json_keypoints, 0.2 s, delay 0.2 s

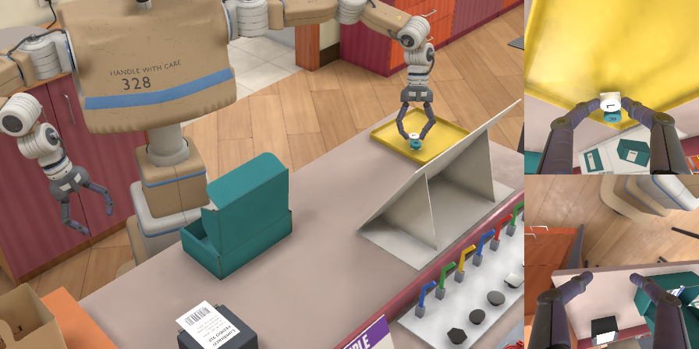R 365 -244 916, 15 30 -94, -39 89 22, 54, tips 0 -36 146, 0 35 147. L 253 693 831, 35 -18 -92, 45 89 0, 27, tips 0 21 146, 0 -23 146. Base. Camera 1546 -215 1846, -76 25 -60, 35 94 -5
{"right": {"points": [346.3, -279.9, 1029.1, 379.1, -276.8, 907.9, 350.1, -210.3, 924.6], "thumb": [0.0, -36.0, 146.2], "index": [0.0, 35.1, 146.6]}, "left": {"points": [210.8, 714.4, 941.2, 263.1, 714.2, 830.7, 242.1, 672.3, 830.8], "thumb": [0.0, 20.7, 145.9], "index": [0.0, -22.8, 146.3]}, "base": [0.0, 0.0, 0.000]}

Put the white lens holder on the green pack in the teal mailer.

{"right": {"points": [346.0, -280.6, 1029.0, 378.8, -277.4, 907.8, 349.9, -210.9, 924.6], "thumb": [0.0, -35.8, 146.2], "index": [0.0, 35.1, 147.2]}, "left": {"points": [210.4, 713.6, 971.5, 259.6, 707.1, 861.0, 244.9, 677.8, 861.1], "thumb": [0.0, 16.2, 144.4], "index": [0.0, -14.0, 144.0]}}
